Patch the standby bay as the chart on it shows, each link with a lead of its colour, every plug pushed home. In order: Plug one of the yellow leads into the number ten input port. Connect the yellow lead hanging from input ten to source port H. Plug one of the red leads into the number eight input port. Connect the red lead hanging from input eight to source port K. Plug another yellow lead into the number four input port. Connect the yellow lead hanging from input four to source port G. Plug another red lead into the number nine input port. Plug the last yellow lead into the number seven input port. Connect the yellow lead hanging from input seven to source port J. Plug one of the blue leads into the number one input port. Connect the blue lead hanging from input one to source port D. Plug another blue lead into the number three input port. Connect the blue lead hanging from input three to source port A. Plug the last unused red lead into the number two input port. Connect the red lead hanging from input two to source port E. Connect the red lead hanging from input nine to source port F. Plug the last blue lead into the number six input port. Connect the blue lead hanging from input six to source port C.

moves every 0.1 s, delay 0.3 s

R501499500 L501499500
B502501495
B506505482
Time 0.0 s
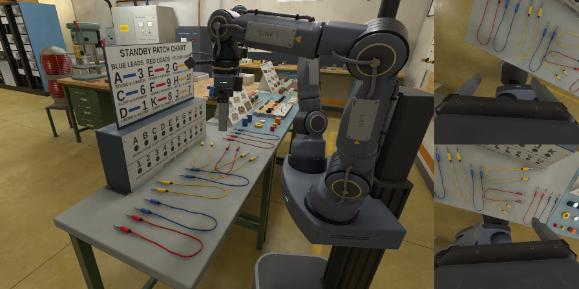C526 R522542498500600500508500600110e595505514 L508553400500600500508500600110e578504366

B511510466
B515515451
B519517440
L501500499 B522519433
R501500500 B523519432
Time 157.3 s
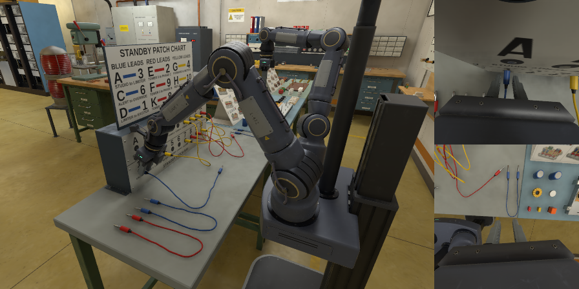C526 R563559556500600500530500595026e619506502 L437613436460589520545500589025e515512391

L552496521497527497500
L554501524497530497500
L553503524497531497500
L551504523496530498500
L551505523496530498500
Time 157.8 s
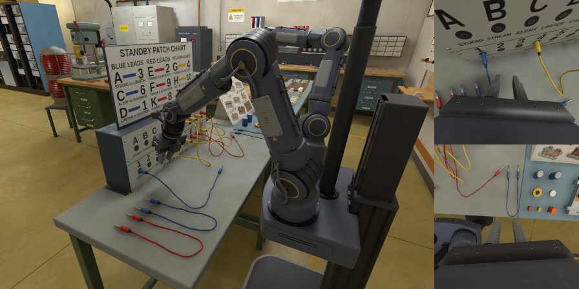C526 R563559556500600500530500595026e619506502 L461606443474592530576500565025e523508381

L551506523496530498500
L552507523496530498500
L551508522496528499500
L548510521497525500500
L536513516498519500500
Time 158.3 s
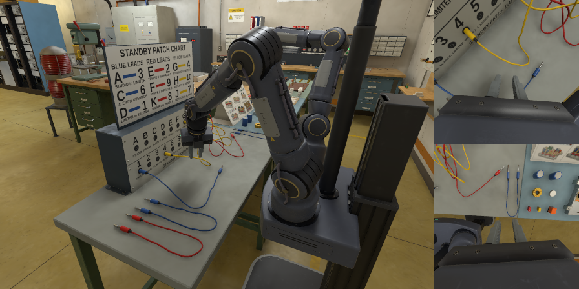C526 R563559556500600500530500595026e619506502 L488609456495595532599500513025e522508382

L523515509499512500500
L511513504499507500500
L504509500500503500500
L500506499
L500503499
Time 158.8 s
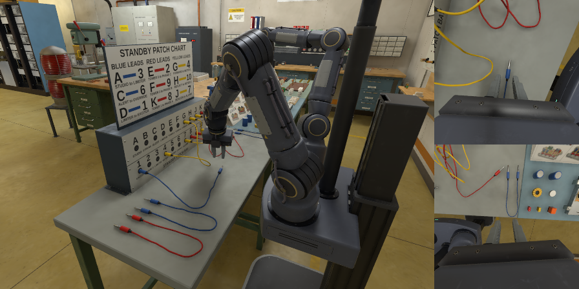C526 R563559556500600500530500595026e619506502 L507616465506596527597500478025e519510391

L500501499
hold
hold
L501508499
L501518499500501500500
L500523498
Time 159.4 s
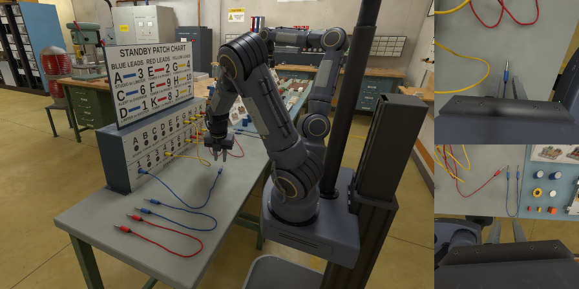C526 R563559556500600500530500595026e619506502 L507618465506596527597500476025e518511392

L500522498500501500500
L501521499500501500500
L501519499
L500511499
L500503499
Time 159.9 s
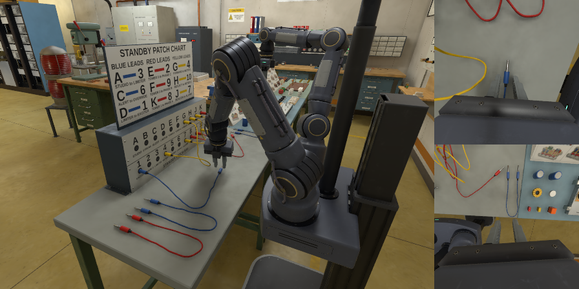C526 R563559556500600500530500595026e619506502 L507628465507596527597500475025e513515398

hold
L501499499500500500474
hold
hold
hold
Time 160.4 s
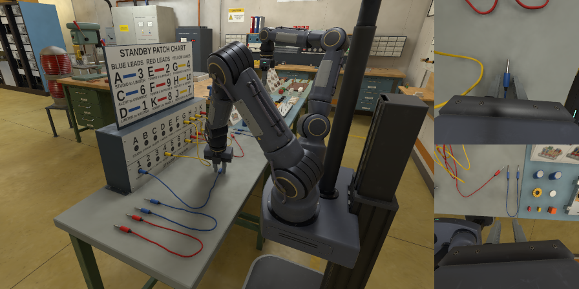C526 R563559556500600500530500595026e619506502 L507632465507596526597500474025e511516400

hold
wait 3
L500488499500499500500e508494495
L499474499500496500500
L493461499500487500500
L485455498500478500500
